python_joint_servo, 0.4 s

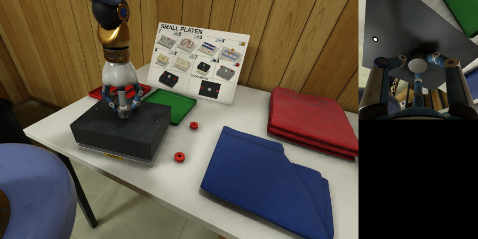R joints -20 29 -16 120 13 33 74, 449 41 111, 0 -1 -100, 18 -98 1, 33, tips 0 -25 145, 20 12 145, -21 12 146. Torso joints 577. Camera 109 -271 416, 74 30 -60, 42 -90 7
arm.servo_j([-0.343, 0.502, -0.275, 2.098, 0.232, 0.573, 1.296])
arm.gripper.move(0.033)
arm.move_thumb(0.000, -0.025, 0.145)
arm.move_index(0.020, 0.012, 0.145)
arm.move_middle(-0.021, 0.012, 0.146)
torso.move(0.577)

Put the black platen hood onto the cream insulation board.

arm.servo_j([-0.342, 0.503, -0.274, 2.099, 0.233, 0.570, 1.294])
arm.gripper.move(0.018)
arm.move_thumb(0.000, 0.001, 0.133)
arm.move_index(-0.011, -0.004, 0.124)
arm.move_middle(0.011, -0.007, 0.124)
